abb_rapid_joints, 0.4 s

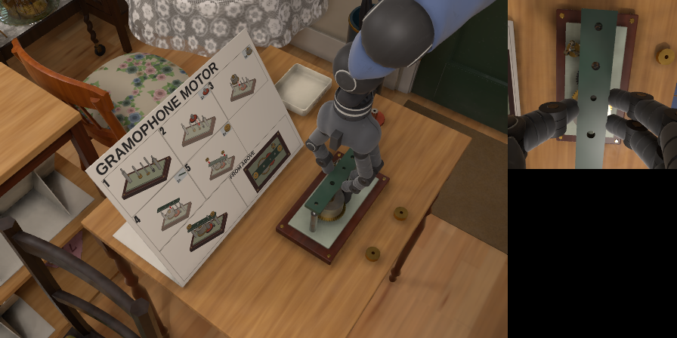R joints 130 25 -115 119 -66 27 -4, 630 -48 126, 1 0 -100, -99 -12 -1, 27, tips 0 -25 177, 15 24 178, -15 25 178. Torso joints 484. Base. Camera 361 431 882, 42 -40 -81, -73 -69 -4
MoveAbsJ [129.7,24.7,-115.2,119.5,-66.4,26.9,-4.2], vmax, fine, tool0;
g_MoveTo 27.0;
Set_thumb [0.0,-25.0,176.7];
Set_index [15.2,24.5,178.3];
Set_middle [-15.2,24.5,177.9];
Set_torso [484.5];
Set_base [0.0,0.0,0.0];

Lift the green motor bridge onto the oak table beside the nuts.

MoveAbsJ [133.1,27.3,-111.8,126.9,-66.8,29.4,1.7], vmax, fine, tool0;
g_MoveTo 12.1;
Set_thumb [0.0,-13.0,172.7];
Set_index [15.2,14.0,175.3];
Set_middle [-15.2,14.9,174.9];
